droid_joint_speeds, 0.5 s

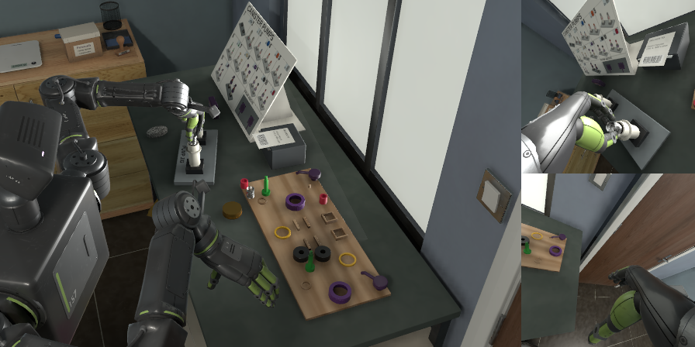R joints 106 19 -76 111 -106 103 -92, 426 -2 281, 0 0 -100, 100 0 0, 96, tips 15 -12 123, 21 106 124, 4 106 125, -13 107 122, -28 104 102. L joints 85 125 -83 123 57 -90 75, 172 626 148, -13 1 -99, -16 -99 1, 16, tips 15 -31 124, 24 -62 125, 7 -62 125, -10 -42 57, -22 -41 52. Torso joints 422. Base. Camera 565 -705 1183, -11 75 -65, 99 15 0

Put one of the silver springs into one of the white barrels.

[0.00, 0.00, 0.00, 0.00, 0.00, 0.00, 0.00, 0.00, 0.000, 0.000, 0.000, 0.000, 0.000, 0.000, 0.000, 0.000, 0.000, 0.000, 0.000, 0.000, 0.000, 0.000, 0.000, 0.07, 0.12, -0.10, 0.02, 0.01, 0.21, 0.02, 0.99, 0.000, 0.000, 0.000, 0.000, 0.000, 0.000, 0.000, 0.000, 0.000, 0.000, 0.000, 0.000, 0.000, 0.000, 0.000, 0.000, 0.000, 0.000, 0.000]
